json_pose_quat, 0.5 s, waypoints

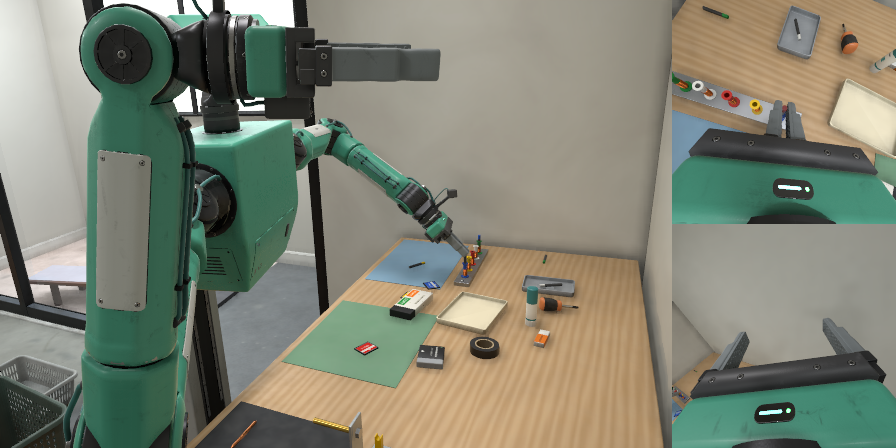R 484 -532 634, 96 27 -7, 27 -96 -5, 110. L 523 458 91, 69 -4 -72, -5 -100 0, 7. Base. Camera 532 -966 641, -24 92 -31, 97 24 -6
{"right": {"position": [0.484, -0.532, 0.634], "rotation": [0.110, -0.728, -0.082, -0.672], "gripper": 0.110}, "left": {"position": [0.523, 0.458, 0.091], "rotation": [0.012, 0.928, -0.024, 0.371], "gripper": 0.007}, "base": [0.000, 0.000, 0.000]}

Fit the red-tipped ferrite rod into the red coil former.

{"right": {"rotation": [0.110, -0.727, -0.082, -0.673]}, "left": {"position": [0.524, 0.457, 0.143], "gripper": 0.000}}
